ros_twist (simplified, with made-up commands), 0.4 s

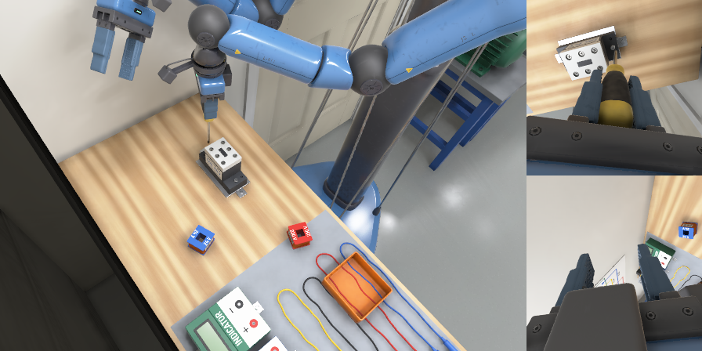R 610 -274 378, 66 35 -66, -70 -2 -71, 56. L 445 -210 210, 0 -3 -100, -50 -87 2, 30. Base. Camera 835 269 911, -43 -32 -85, -71 70 9

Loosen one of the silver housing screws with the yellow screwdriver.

right_twist: {linear: {x: 0.000, y: 0.000, z: 0.000}, angular: {x: 0.00, y: 0.00, z: 0.00}}
right_gripper: {position: 0.056}
left_twist: {linear: {x: -0.004, y: -0.005, z: -0.029}, angular: {x: 0.06, y: 0.00, z: -0.17}}
left_gripper: {position: 0.000}
cmd_vel: {linear: {x: 0.000, y: 0.000}, angular: {z: 0.000}}
